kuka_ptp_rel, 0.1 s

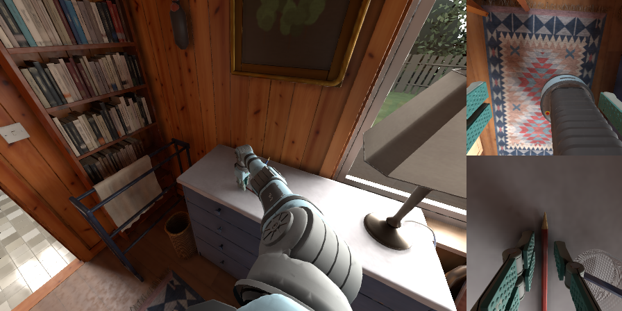R joints 33 52 34 36 -73 -27, 341 -654 25, 6 -19 -98, -23 -96 17, 24. L joints 65 0 45 0 -110 0, 552 212 165, 0 0 -100, 0 -100 0, 120. Torso joints 458. Camera 64 -75 664, 41 -70 -58, -86 -51 0

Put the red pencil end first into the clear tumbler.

R: PTP_REL {A1 -0.14, A2 0.05, A3 0.18, A4 0.11, A5 -0.05, A6 0.07}
R: GRIP(24.0)
L: PTP_REL {A1 -0.06, A2 0.00, A3 0.16, A4 0.00, A5 -0.09, A6 0.00}
